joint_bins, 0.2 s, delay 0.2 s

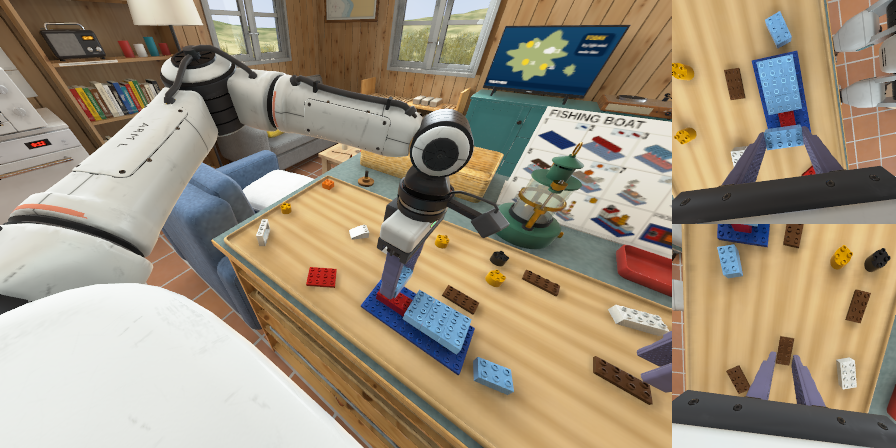R joints 113 45 -114 93 -74 82 -43, 495 -253 70, 0 1 -100, 100 -5 0, 29. L joints 110 31 -103 108 105 -83 -22, 413 107 75, 0 1 -100, -100 10 0, 63. Torso joints 274. Base. Camera 138 50 431, 61 45 -65, 59 -80 0

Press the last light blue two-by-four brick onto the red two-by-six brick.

128 128 128 128 128 128 128 59 126 126 127 128 126 129 130 95 128 128 128 128
